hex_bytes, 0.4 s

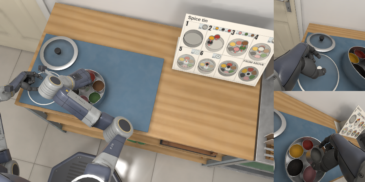R -237 1077 403, 0 100 0, 69 0 73, 36, tips 15 11 124, 15 79 126, 6 45 63, -10 42 56, -22 42 51. L -448 1129 423, 69 72 8, 12 0 -99, 22, tips 15 -21 125, 15 -73 126, 6 -43 75, -9 -40 66, -22 -39 60. Base. Camera 1212, 0 95 32, 100 0 0

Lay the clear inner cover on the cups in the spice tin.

7F1816A1F800800800C8C80080080080080080080080080080080080080080080078A7FF888800800800C79800800800800800800800800800800800800800800800800800800
